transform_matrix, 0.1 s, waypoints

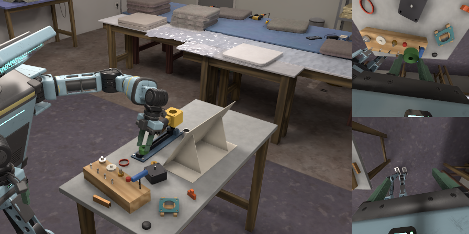R 419 -306 316, 0 0 -100, 0 -100 0, 110. L 546 271 219, -16 -30 -94, 89 -46 0, 39. Base. Camera 1095 -856 1042, -30 82 -48, 94 35 2
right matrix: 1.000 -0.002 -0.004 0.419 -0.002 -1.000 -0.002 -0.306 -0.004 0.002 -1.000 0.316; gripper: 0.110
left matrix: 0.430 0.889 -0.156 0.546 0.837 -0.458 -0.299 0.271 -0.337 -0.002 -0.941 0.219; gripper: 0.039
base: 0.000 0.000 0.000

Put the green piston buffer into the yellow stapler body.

right matrix: 1.000 -0.002 0.000 0.419 -0.002 -1.000 0.001 -0.305 0.000 -0.001 -1.000 0.316
left matrix: 0.439 0.884 -0.162 0.545 0.831 -0.468 -0.300 0.273 -0.341 -0.002 -0.940 0.219; gripper: 0.030
base: -0.008 0.014 0.005
